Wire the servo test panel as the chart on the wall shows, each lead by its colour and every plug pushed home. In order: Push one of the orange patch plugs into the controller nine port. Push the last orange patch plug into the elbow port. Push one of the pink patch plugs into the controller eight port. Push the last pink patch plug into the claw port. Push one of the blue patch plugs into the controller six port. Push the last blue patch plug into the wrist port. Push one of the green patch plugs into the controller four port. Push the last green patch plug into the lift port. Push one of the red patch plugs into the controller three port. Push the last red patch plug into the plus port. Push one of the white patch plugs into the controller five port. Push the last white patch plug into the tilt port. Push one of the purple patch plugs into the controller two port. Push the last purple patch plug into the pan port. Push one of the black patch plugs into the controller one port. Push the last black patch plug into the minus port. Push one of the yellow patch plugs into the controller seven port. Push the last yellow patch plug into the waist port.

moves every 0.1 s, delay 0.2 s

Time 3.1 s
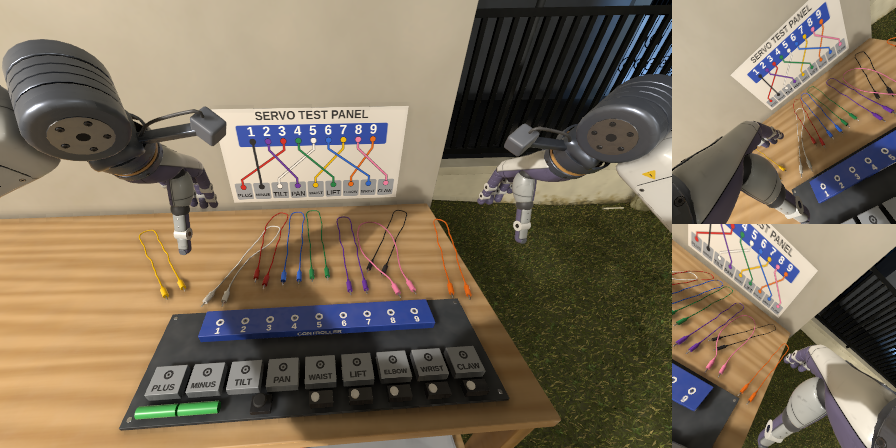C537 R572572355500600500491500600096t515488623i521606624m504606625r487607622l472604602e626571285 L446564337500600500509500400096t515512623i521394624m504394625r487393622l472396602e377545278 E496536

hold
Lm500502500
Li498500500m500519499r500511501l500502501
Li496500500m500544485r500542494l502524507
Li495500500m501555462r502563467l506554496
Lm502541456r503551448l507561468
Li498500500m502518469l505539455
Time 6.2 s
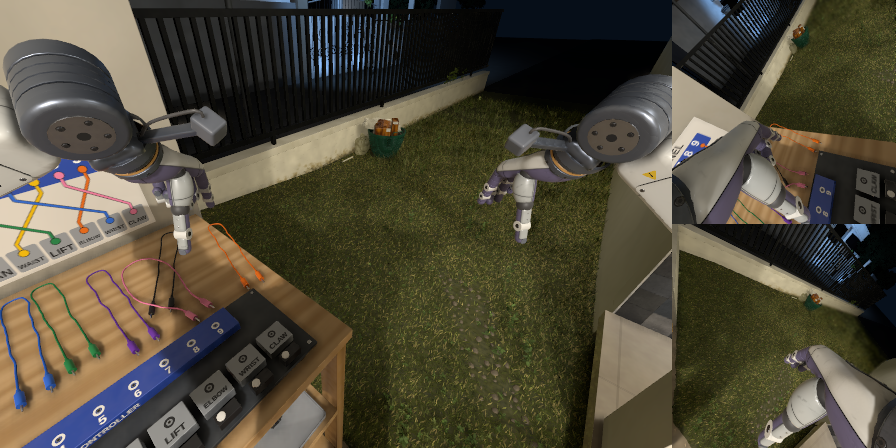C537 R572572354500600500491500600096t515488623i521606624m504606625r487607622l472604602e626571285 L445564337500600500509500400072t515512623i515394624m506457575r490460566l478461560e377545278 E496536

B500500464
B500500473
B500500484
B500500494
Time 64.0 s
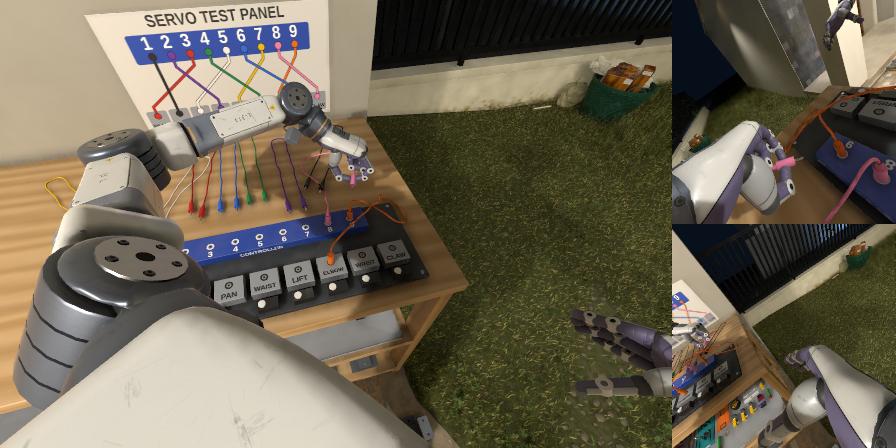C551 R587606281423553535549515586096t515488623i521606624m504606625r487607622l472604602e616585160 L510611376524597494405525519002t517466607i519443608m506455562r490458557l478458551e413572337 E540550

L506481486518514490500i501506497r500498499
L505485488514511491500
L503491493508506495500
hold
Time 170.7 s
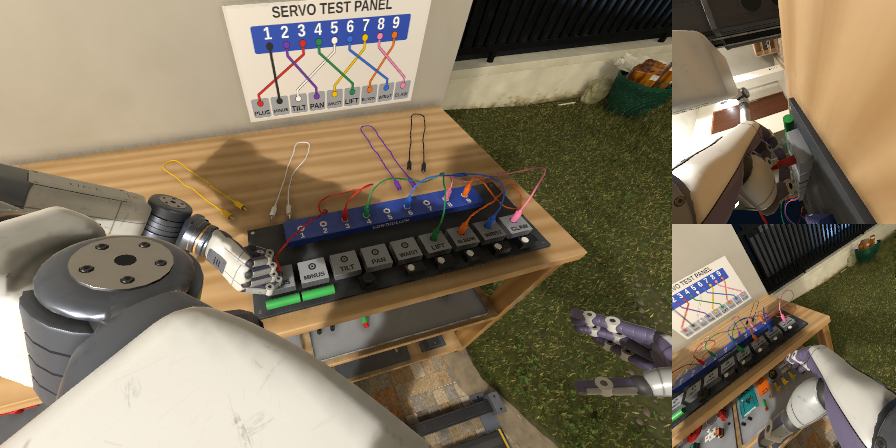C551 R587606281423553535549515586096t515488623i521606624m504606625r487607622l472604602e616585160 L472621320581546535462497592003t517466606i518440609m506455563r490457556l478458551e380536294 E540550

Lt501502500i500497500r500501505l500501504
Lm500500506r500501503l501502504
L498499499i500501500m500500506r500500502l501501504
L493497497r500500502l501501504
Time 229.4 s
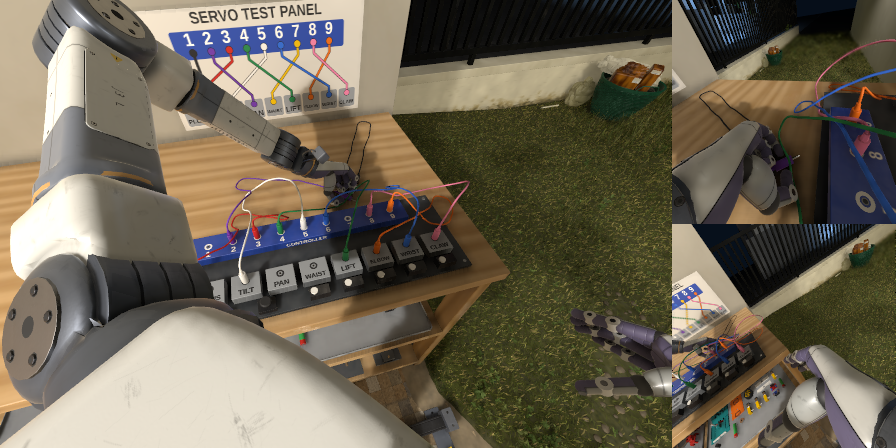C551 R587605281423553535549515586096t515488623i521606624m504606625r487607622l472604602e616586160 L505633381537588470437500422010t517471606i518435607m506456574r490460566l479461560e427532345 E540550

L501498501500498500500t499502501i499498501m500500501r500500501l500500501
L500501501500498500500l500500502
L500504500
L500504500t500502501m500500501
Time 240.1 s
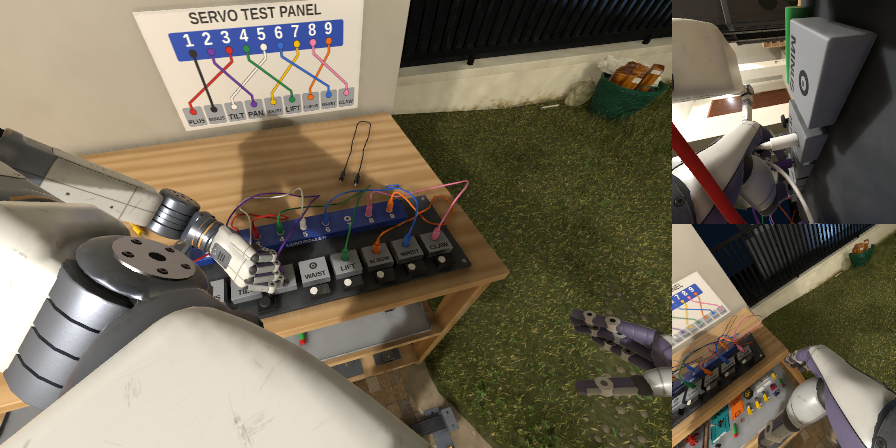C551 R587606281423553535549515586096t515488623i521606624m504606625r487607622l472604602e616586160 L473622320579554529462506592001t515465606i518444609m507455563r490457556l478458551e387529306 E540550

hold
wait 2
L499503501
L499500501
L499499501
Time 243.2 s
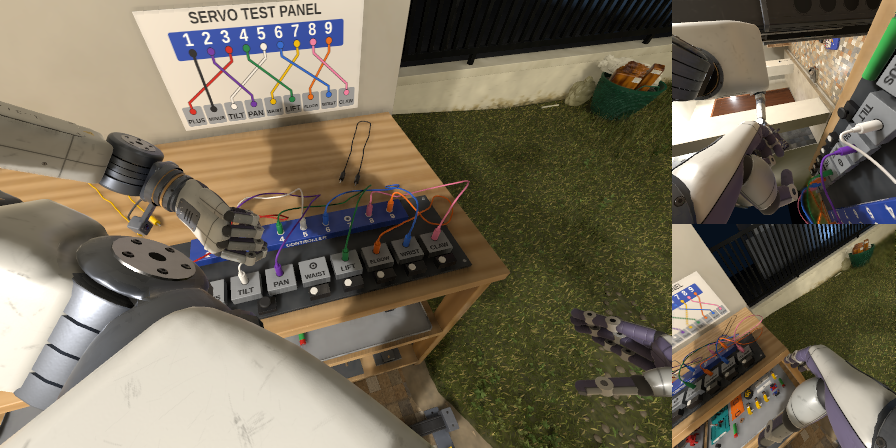C551 R587605281423553535549515586096t515488623i521606624m504606625r487607622l472604602e616586160 L470593319578554530461506592011t518471607i517435608m506456574r490460566l479461560e389508285 E540550

hold
hold
B503498500
B513491500
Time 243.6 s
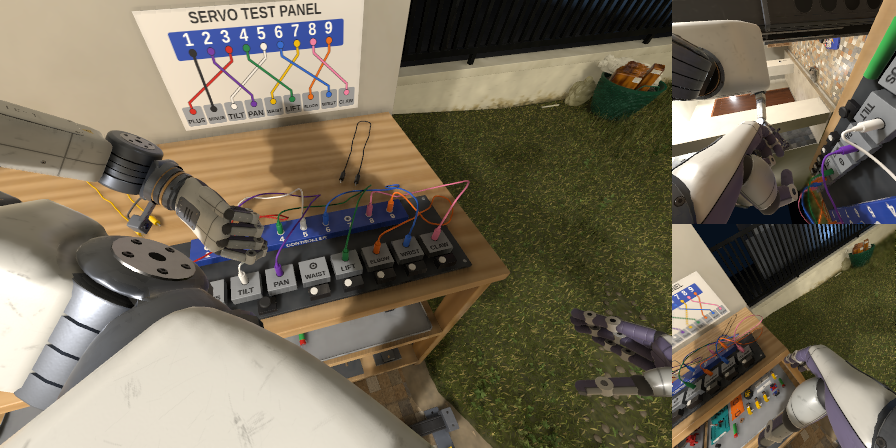C551 R587605281423553535549515586096t515488623i521606624m504606625r487607622l472604602e616586160 L470593319578554530461505592011t518471607i517435608m506456574r490460566l479461560e389508285 E540550

B527481500
B538474500
B541471500
B536474500
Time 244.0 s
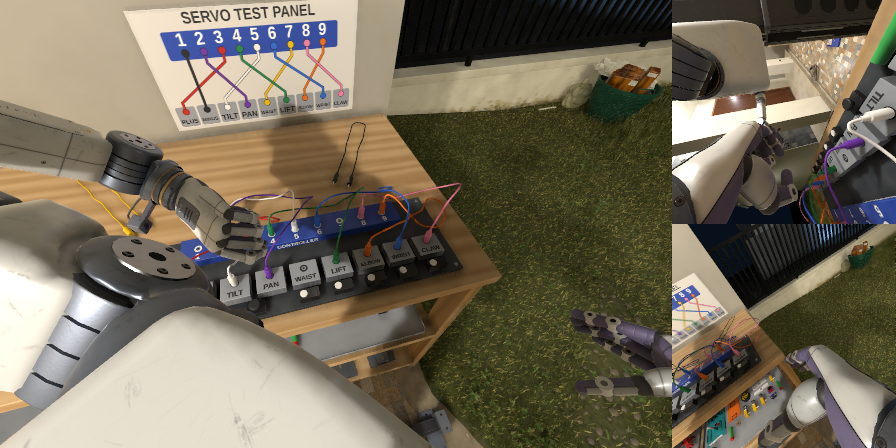C551 R588605281423553535550515586096t515488623i521606624m504606625r487607622l472604602e617586160 L471593319579554530461506592011t518471607i517435608m506456574r490460566l479461560e390508285 E540550

B526482500
hold
hold
hold
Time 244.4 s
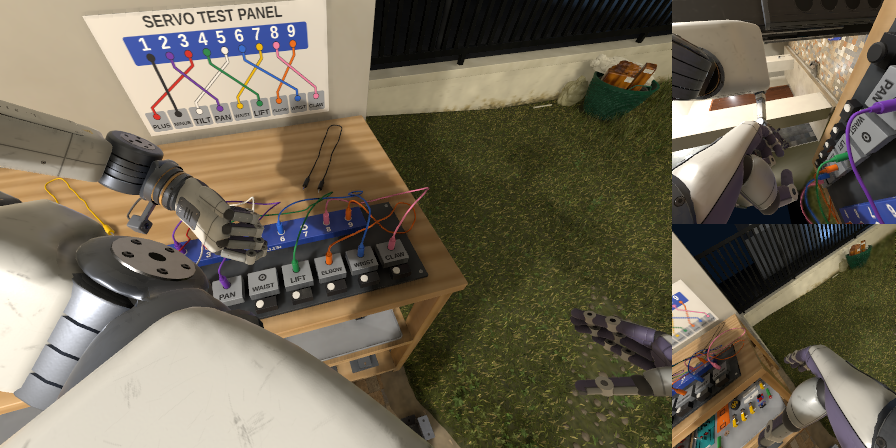C551 R587606281423553535549515586096t515488623i521606624m504606625r487607622l472604602e615586160 L470593319578555530461505592011t518471607i517435608m506456574r490460566l479461560e388508285 E540550

hold
L502500500
hold
hold
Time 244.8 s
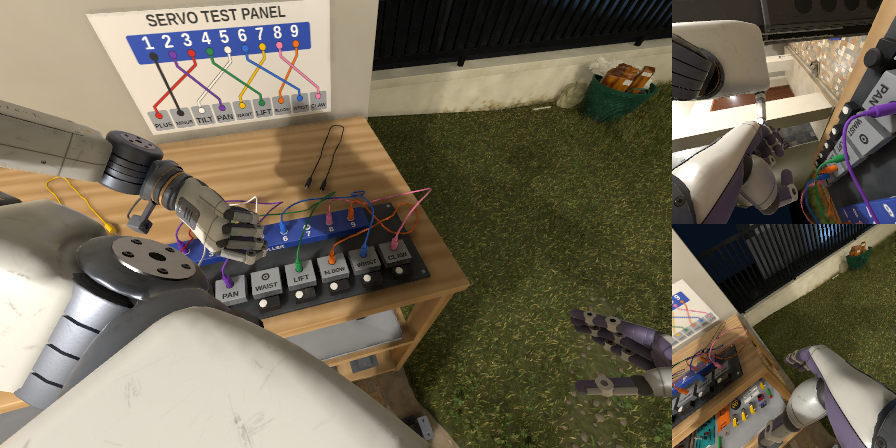C551 R587605281423553535549515586096t515488623i521606624m504606625r487607622l472604602e616586160 L470593319578554530461505592011t518471607i517435608m506456574r490460566l479461560e389508285 E540550

hold
hold
L500501502
L499502505
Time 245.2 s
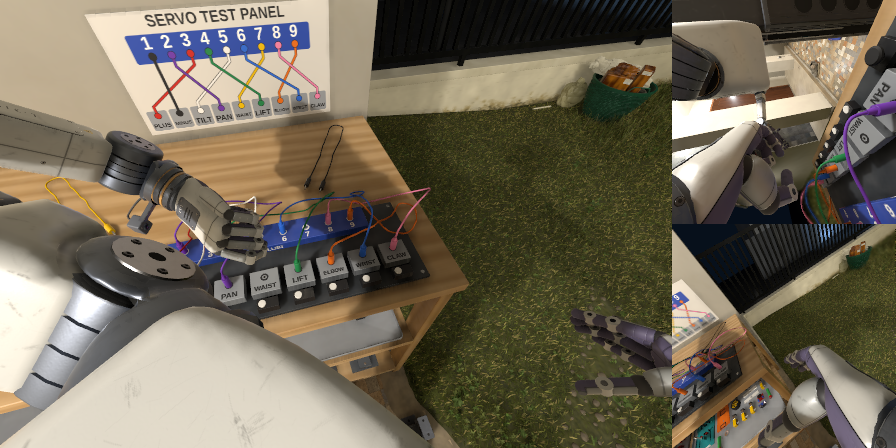C551 R587605281423553535549515586096t515488623i521606624m504606625r487607622l472604602e616586160 L471593319579554530461505592011t518471607i517435608m506456574r490460566l479461560e390508285 E540550

L496503509498500501500e496508504
L493505515497500502500e494513506
L492507521497500502500e493517510
L491509526497500503500e493521514
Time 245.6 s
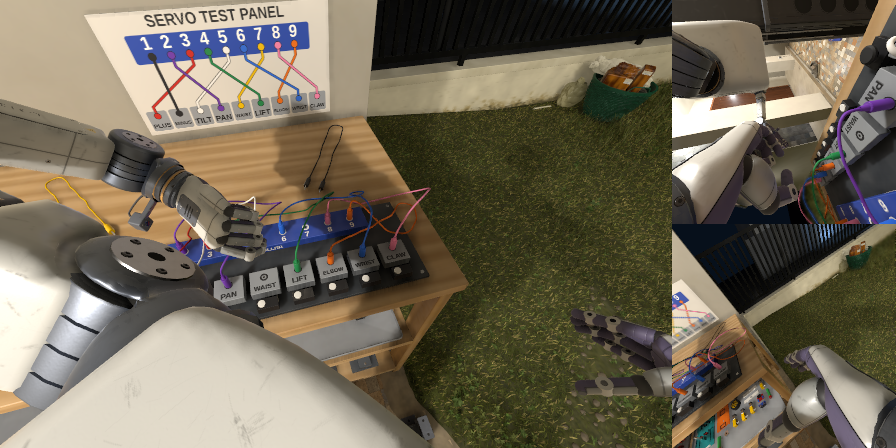C551 R587605281423553535549515586096t515488623i521606624m504606625r487607622l472604602e616586160 L469594323578556529461507592010t518471607i517435608m506456574r490460566l479461560e388511287 E540550

L490511531496500504500e493524517
L489512535495499505500e494528519
L489514540494498507500e495531522
L489515544493497508500e497533524
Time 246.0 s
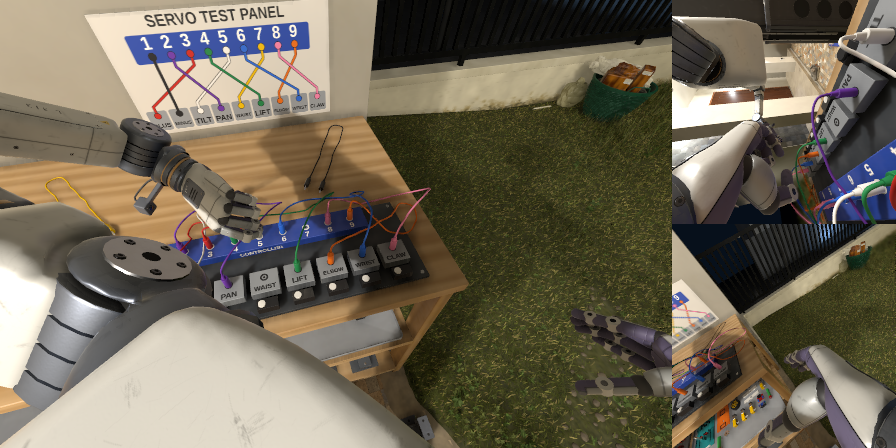C551 R587605281423553535549515586096t515488623i521606624m504606625r487607622l472604602e616586160 L464599335575561525461511591010t518471607i517435608m506456574r490460566l479461560e385521294 E540550

L490515547493496509500e501536528
L491515550492495511500e504536529
L493515552492494512500e509535532
L495514553491492513500e514535535
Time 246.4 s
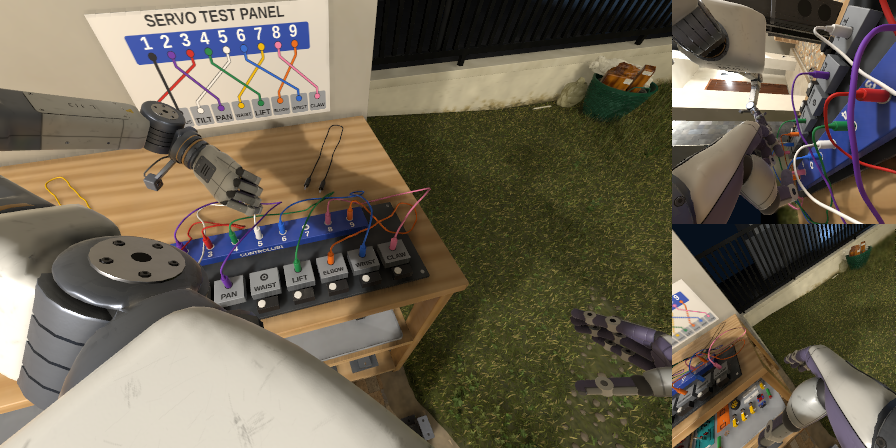C551 R587605281423553535549515586096t515488623i521606624m504606625r487607622l472604602e616586160 L459606354565573521455516588010t518471607i517435608m506456574r490460566l479461560e385536305 E540550

L497512554490490514500e518532535
L500509552489489514500e522529535
L502507550489487515500
L505504548489486515500
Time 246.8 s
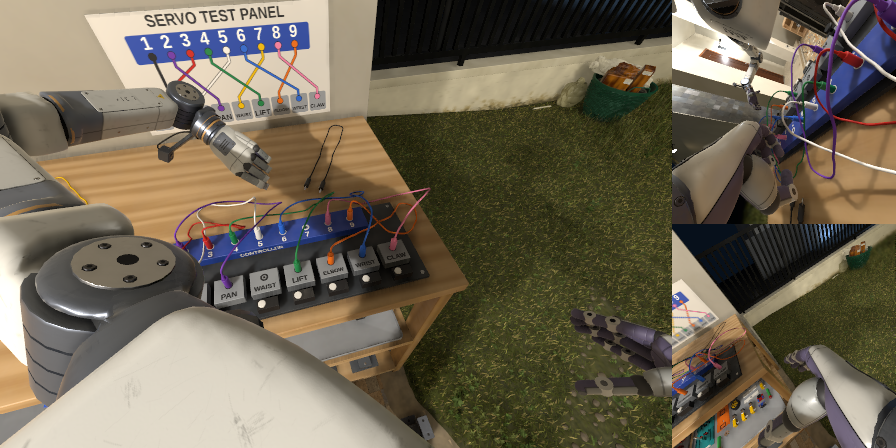C551 R587606281423553535549515586096t515488623i521606624m504606625r487607622l472604602e616586160 L457611376548586515441519578010t518471607i517435608m506456574r490460566l479461560e392550320 E540550

L507501545488485515500
L509498540488484515500e535514531
L510495535488484515500
L511492530488484514500
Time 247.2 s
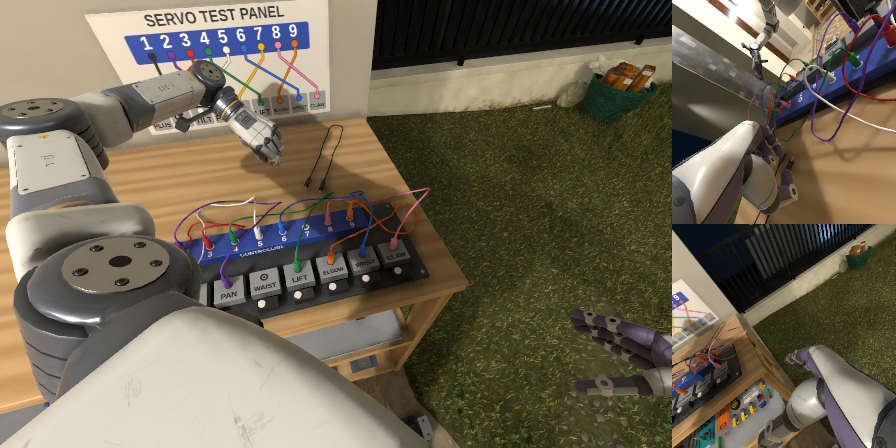C551 R587605281423553535549515586096t515488623i521606624m504606625r487607622l472604602e616586160 L458613395526596506422518561010t518471607i517435608m506456574r490460566l479461560e406559334 E540550

L512492525488484513500
L513490521489485512500
L513489517490486512500
L512489512491487510500
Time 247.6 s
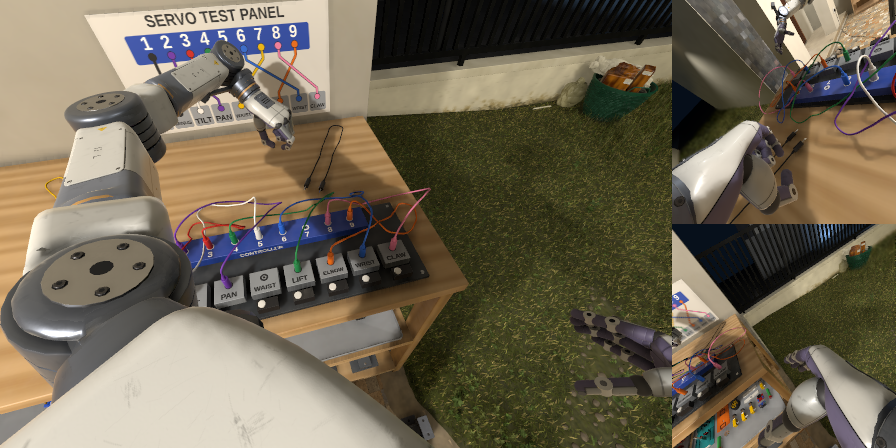C551 R587606281423553535549515586096t515488623i521606624m504606625r487607622l472604602e616586160 L462608406507599490407510536010t518471607i517435608m506456574r490460566l479461560e421560344 E540550

L511490509492489508500
L509491507493491507500
L507493505494493506500
L505495503496495504500
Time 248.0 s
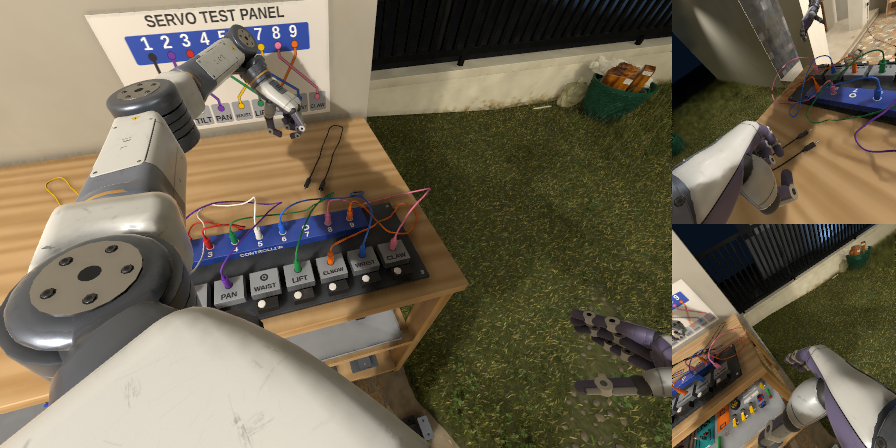C551 R587606281423553535549515586096t515488623i521606624m504606625r487607622l472604602e616586160 L466604409498598478402502521010t518471607i517435608m506456574r490460566l479461560e432558349 E540550

L503497501498497502500
hold
hold
L499504490498501501500
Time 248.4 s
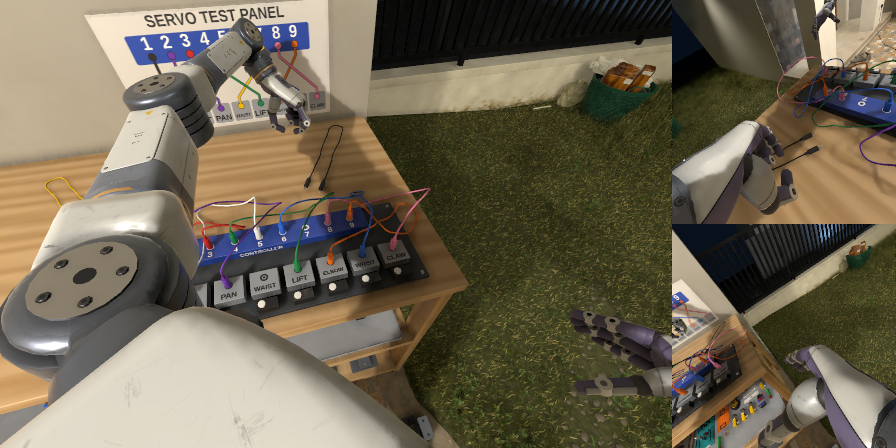C551 R587606281423553535549515586096t515488623i521606624m504606625r487607622l472604602e616586160 L467603410496597475401500517010t518471607i517435608m506456574r490460566l479461560e435557350 E540550

L499510479495502502500
L502520472492502502500e479514492
L507530473490503502500
L514539479489503502500
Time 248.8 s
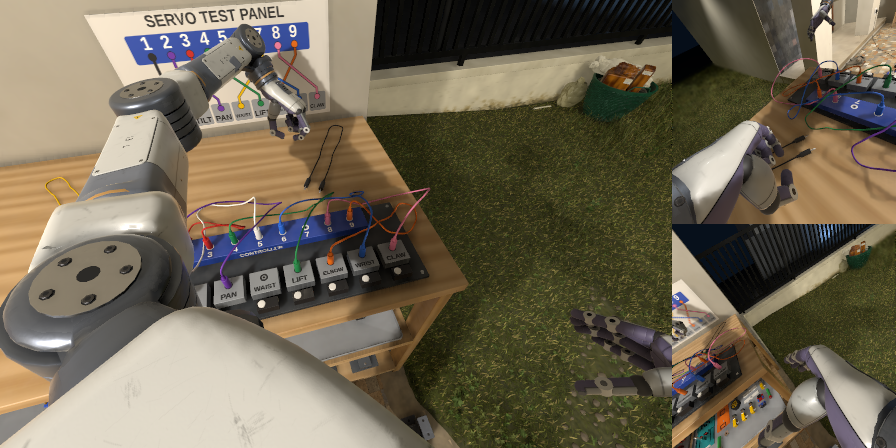C551 R588605281423553535549515586096t515488623i521606624m504606625r487607622l472604602e616586160 L468609401493594468402499519010t518471607i517435608m506456574r490460566l479461560e428560348 E540550

L518543486489503502500
L518541492492502502500
L515533496495502501500
L510524497
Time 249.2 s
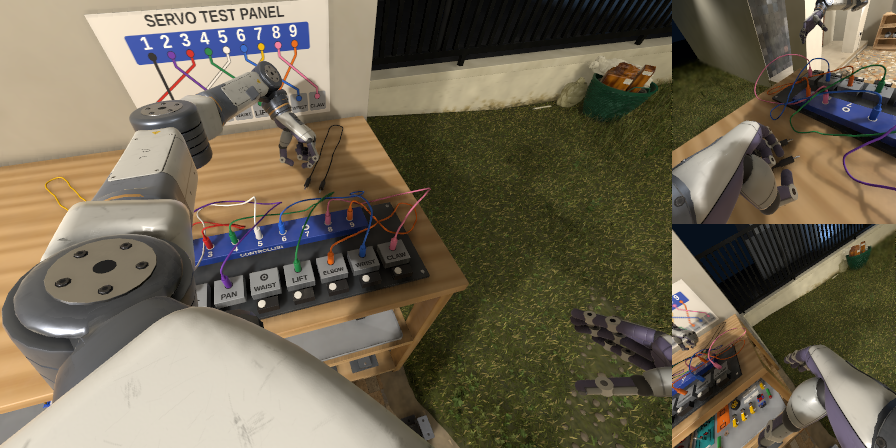C551 R587606281423553535549515586096t515488623i521606624m504606625r487607622l472604602e616586160 L474624395490589456403500523010t518471607i517435608m506456574r490460566l479461560e435568349 E540550

L506516499
L503511500
L502509500
L503507499
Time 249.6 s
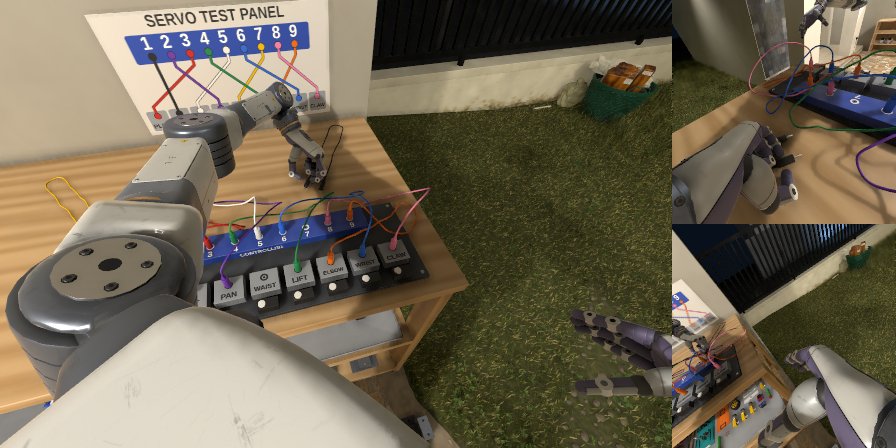C551 R587605281423553535549515586096t515488623i521606624m504606625r487607622l472604602e616586160 L477632395489588455403500524010t518471607i517435608m506456574r490460566l479461560e442572350 E540550

L505505499
hold
hold
L501504500
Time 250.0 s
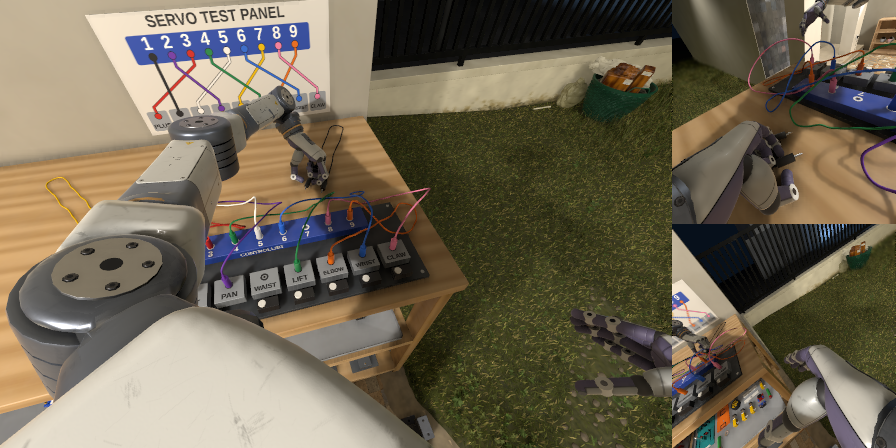C551 R587605281423553535549515586096t515488623i521606624m504606625r487607622l472604602e616586161 L478633395489589455403500524010t519471606i518436607m506456574r490460566l479461560e443573350 E540550

Lt498499500
Li500498501
Lt498495500i500504501
hold
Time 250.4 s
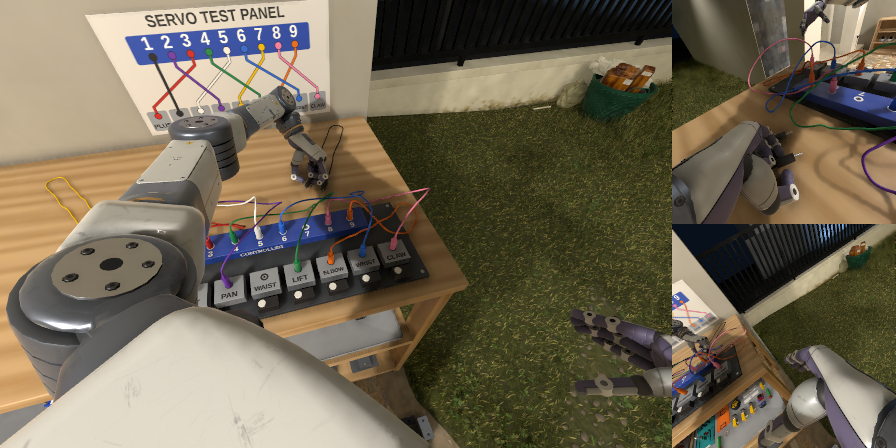C551 R587605281423553535549515586096t515488623i521606624m504606625r487607622l472604602e616586160 L478633395489589455403500524010t519471606i518436607m506456574r490460566l479461560e443573350 E540550

Lt499496501i500504501
Lt500497500i501505500
hold
Lt499498500i500502500
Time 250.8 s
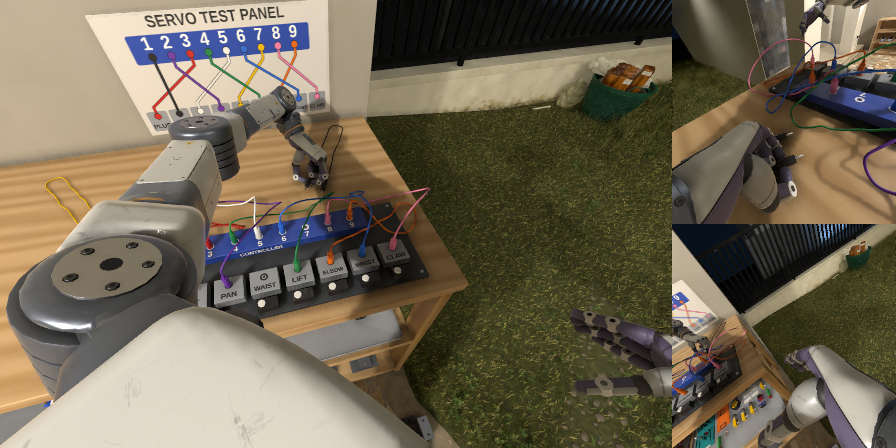C551 R587606281423553535549515586096t515488623i521606624m504606625r487607622l472604602e616586160 L479633395489589455403500524004t518467606i518440608m506456574r490460566l479461560e443573350 E540550

Lt499498499i500503499m500500499r500500499l500500499
Lt500493496i501508496m500500497r500500497l500500497
Lt501488494i502512493l501500497
L499499500m500500497r500500497
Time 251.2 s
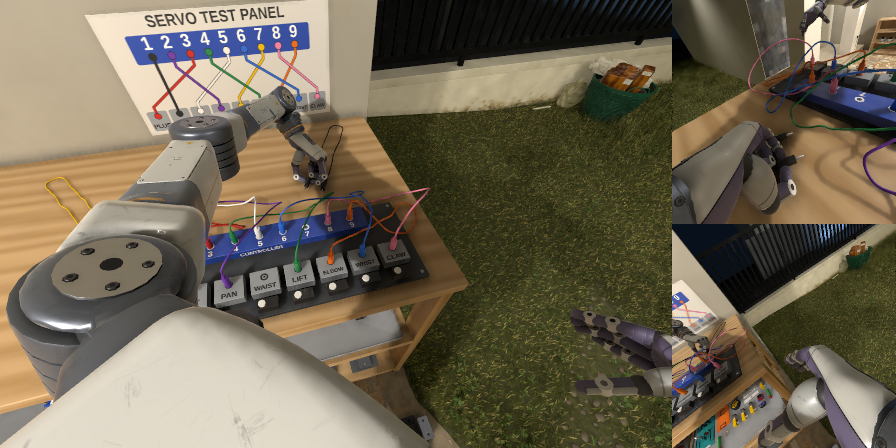C551 R587605281423553535549515586096t515488623i521606624m504606625r487607622l472604602e616586160 L479633395489589455403500524002t518466605i519442607m506456573r490460565l479461558e443573350 E540550

L499493500t501488495i502512495m500500497r500500497l501499497
L500485500501500500500t501489496i502510496m500500497
L500477499502502498500t500494497i501506497m500500497r500500497
L499470496506505493500t501495498i501505498m500500497r500500497l500500498
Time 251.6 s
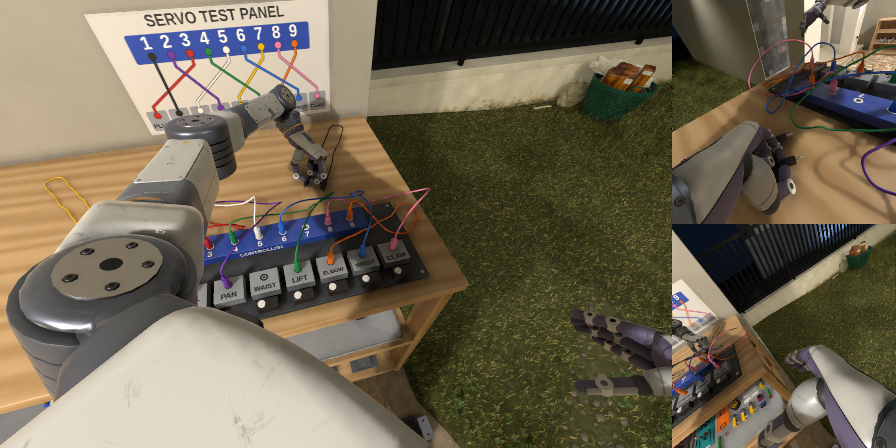C551 R587605281423553535549515586096t515488623i521606624m504606625r487607622l472604602e616586160 L479630394489589455403500524001t518465606i519443607m506456569r490460561l479460555e440571349 E540550

L498466493510507489500m500500497l500500498
L496462489513509486500t501494497i501506497m500500497r500499497l500500498
L496460485515511484500t501492496i501507496m500500497l500499498
L495460482515511483500t501491496i501508495m500499498
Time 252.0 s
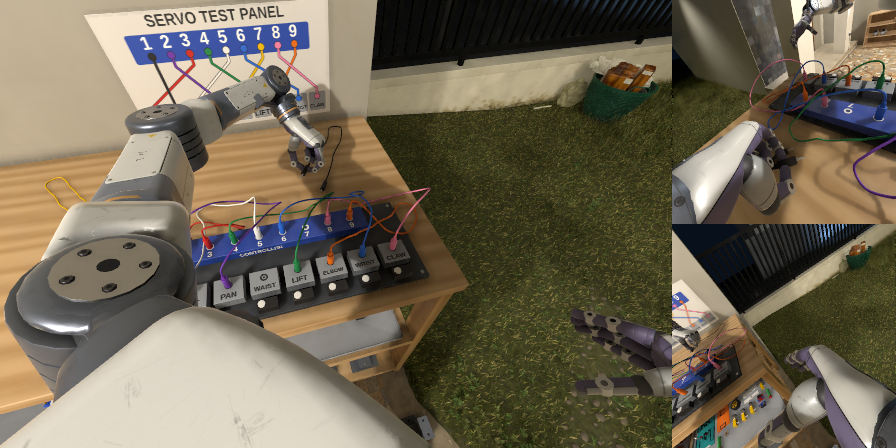C551 R587605281423553535549515586096t515488623i521606624m504606625r487607622l472604602e616586160 L478617392497595468406509534001t518466606i519443608m506456565r490460558l479460552e426565346 E540550

L495462480514511484500t501490495i501510494r499499499
L495468482512509486500t502488494i502511494l500499500
L496474485510507489500t502487493i503512493r499498499
L497485491505504494500
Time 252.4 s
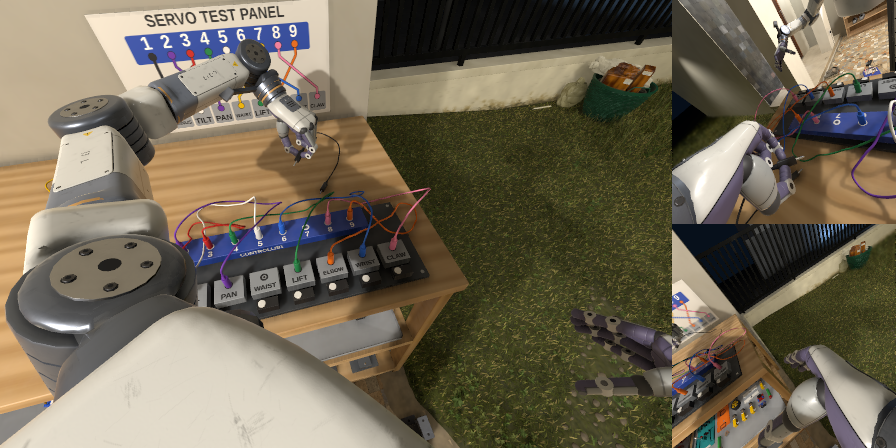C551 R587605281423553535549515586096t515488623i521606624m504606625r487607622l472604602e616586160 L477601385515598489416519551001t518465606i519443607m506455563r490459556l478459551e410559338 E540550

Lt501491496i502508496
L500500500500501499500t500495498i501505498m500500499l500500499
L501501501
hold
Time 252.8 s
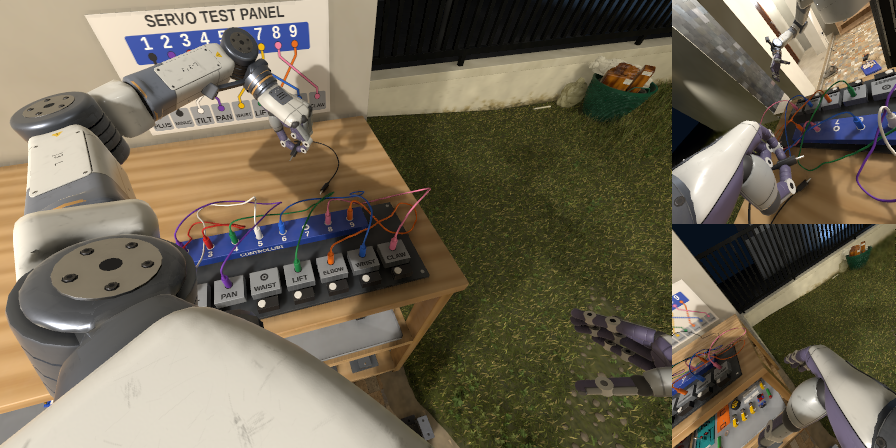C551 R587606281423553535549515586096t515488623i521606624m504606625r487607622l472604602e616586160 L477597383521598493420521556001t518465606i519443608m506455562r490457556l478458551e406558335 E540550

Lt501495497i501505497
B499501500
B494504500
B485510500
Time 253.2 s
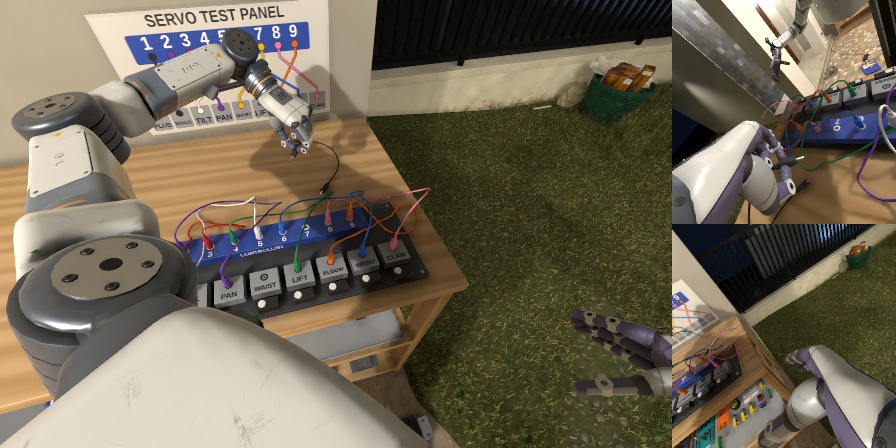C551 R587606281423553535549515586096t515488623i521606624m504606625r487607622l472604602e616586160 L477597383521598493420521556002t518466606i519443608m506455562r490457556l478458550e407558335 E540550

B474518500
B464526500
B456531500
B450535500
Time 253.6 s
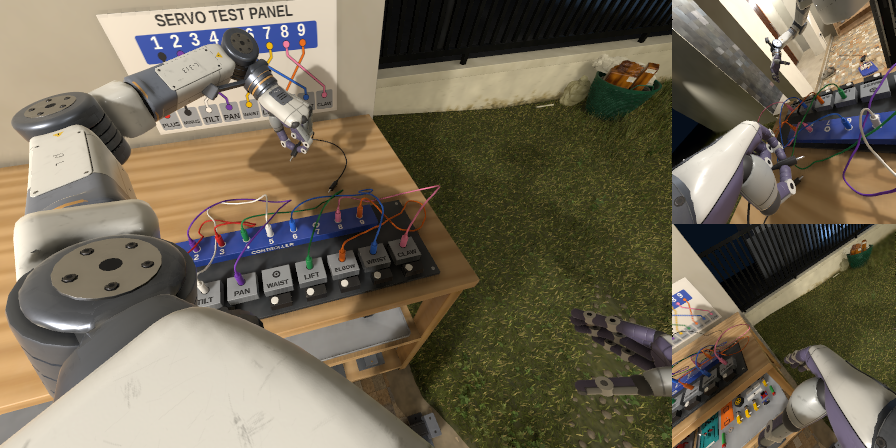C551 R587606281423553535549515586096t515488623i521606624m504606625r487607622l472604602e615586160 L476597383520598493419521556002t518466606i519443608m506455562r490457556l478458550e406558335 E540550

B447537500
B447537500
L499500500 B450535501
B455532501
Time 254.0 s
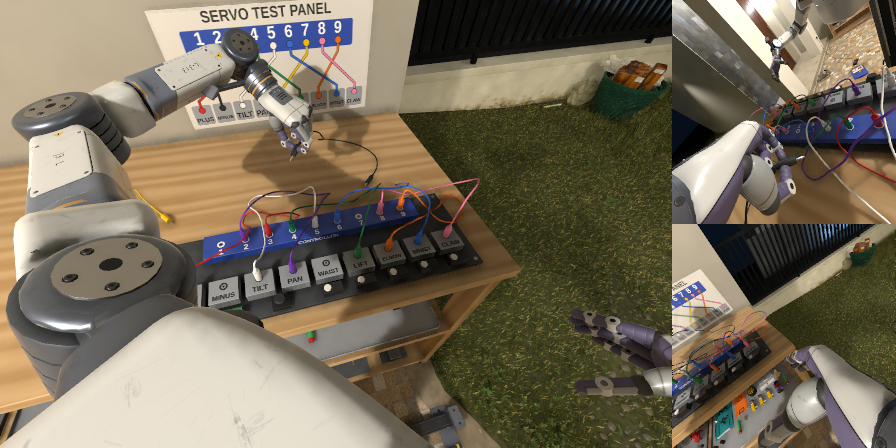C551 R588605281423553535549515586096t515488623i521606624m504606625r487607622l472604602e620586161 L477597383521598493420521556002t518466606i519443608m506455562r490457556l478458550e410558336 E540550

B460528500
B469522500
B479514500
B491506500
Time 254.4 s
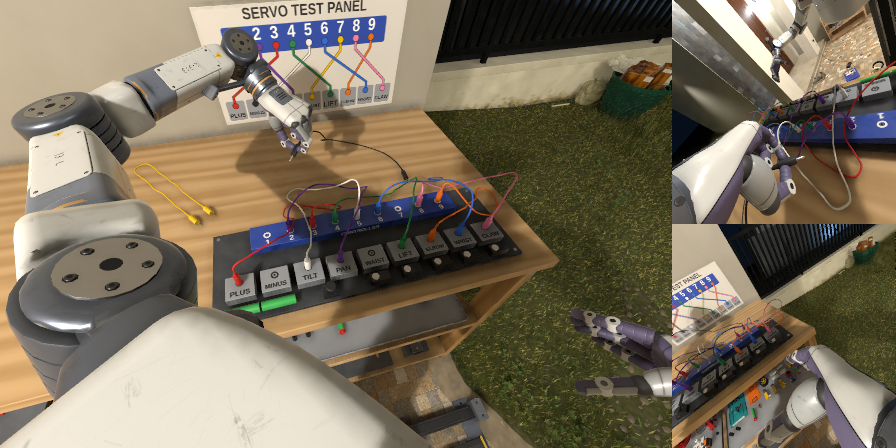C551 R588605281423553535549515586096t515488623i521606624m504606625r487607622l472604602e617586160 L477597383521598493420521556002t518466606i519443608m506455562r490457556l478458550e407558335 E540550

hold
hold
hold
hold
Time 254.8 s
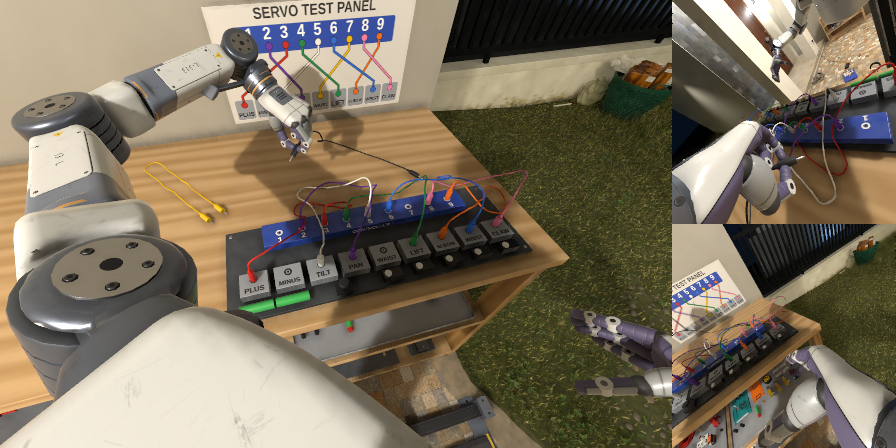C551 R587606281423553535549515586096t515488623i521606624m504606625r487607622l472604602e616586160 L476598383520598493419521555002t518466606i519443608m506455562r490457556l478458550e406558335 E540550

hold
hold
hold
hold
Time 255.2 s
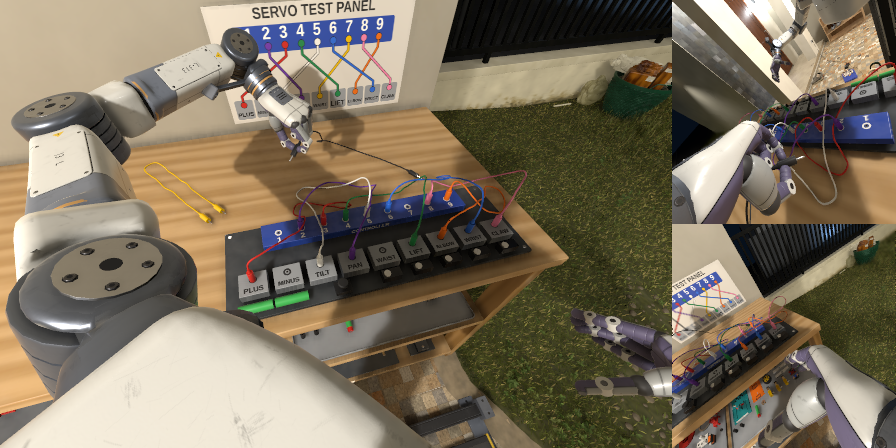C551 R587605281423553535549515586096t515488623i521606624m504606625r487607622l472604602e616586160 L477597383521598493419521556002t518466606i519443608m506455562r490457556l478458550e407558335 E540550

hold
hold
hold
L497500490505504495500
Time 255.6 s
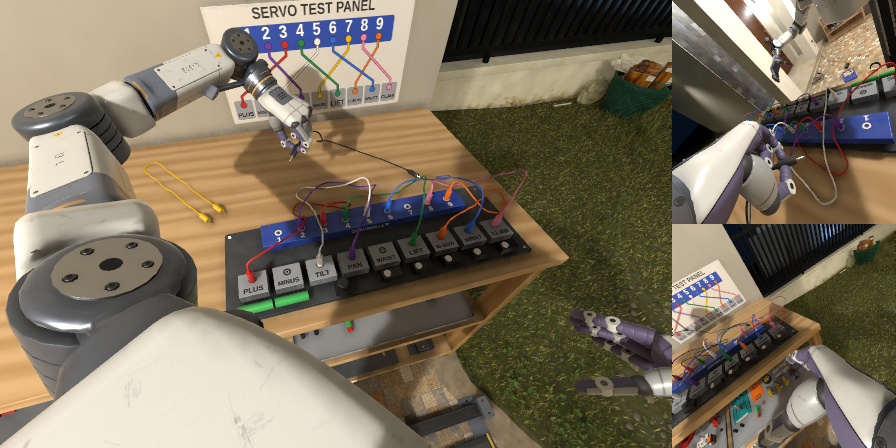C551 R587605281423553535549515586096t515488623i521606624m504606625r487607622l472604602e616586160 L477597383521598493419521556002t518466606i519443608m506455562r490457556l478458550e407558335 E540550

L494499479510507489500
L491498470514510485500t501494498i501506497m500500501l500500501
L490498467516512482500t501493497i501507496
L490499466517512481500t501491496i501508495
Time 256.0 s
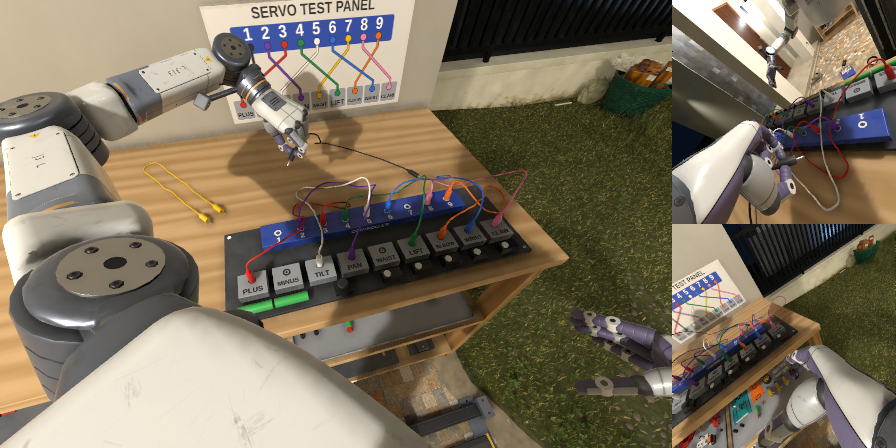C551 R587605281423553535549515586096t515488623i521606624m504606625r487607622l472604602e616586160 L475597376532595503428523565002t518466606i519443608m506455562r490457556l478458550e398554328 E540550

L490500466517512481500t502490495i502509494l501500500
L489501466517512482500t502488494i502510494
L489502467517513481500t502487493i503512493
L490505468517513481500e484492470
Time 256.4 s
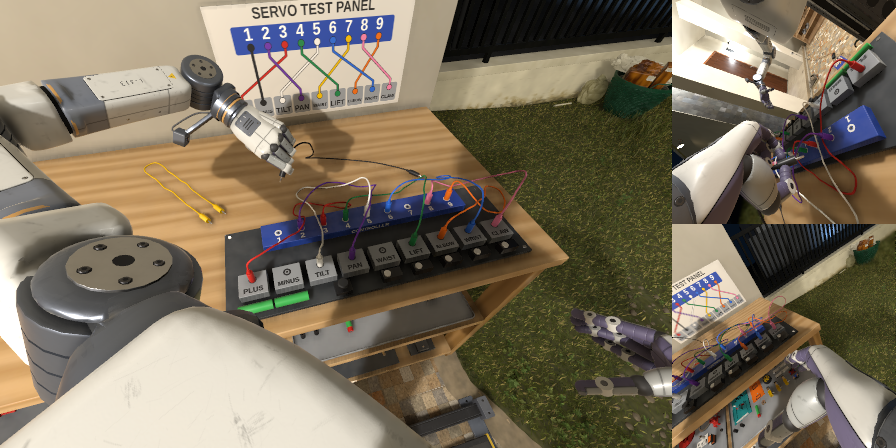C551 R587605281423553535549515586096t515488623i521606624m504606625r487607622l472604602e616586160 L472596362557580518446520582001t519465606i519443607m506455563r489457556l478458551e387544313 E540550

L491510469517513482500t502486494i503513493
L492517474517512483500
L493522480515511484500
L496527488511509488500t501489494i502512493
